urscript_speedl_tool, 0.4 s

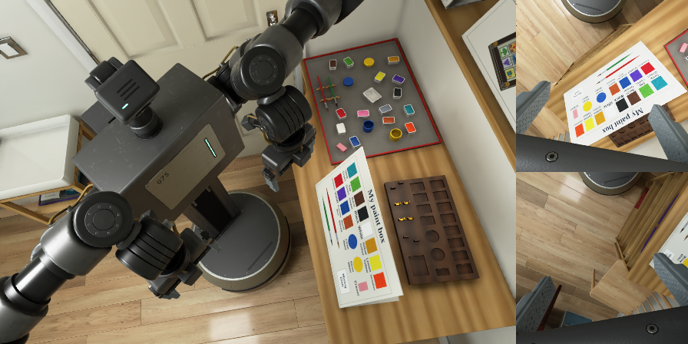R -238 688 113, 0 100 0, 67 0 74, 110. L -34 694 332, 0 100 0, 67 0 74, 110. Base. Camera 1178, -14 90 42, 99 16 0

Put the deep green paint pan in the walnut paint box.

speedl(in_tool([0.000, 0.000, 0.000, 0.00, 0.00, 0.00]), a=5) # right
rq_move(0) # right
speedl(in_tool([0.000, 0.000, 0.000, 0.00, 0.00, 0.00]), a=5) # left
rq_move(0) # left
set_base([0.047, 0.000, 0.000])
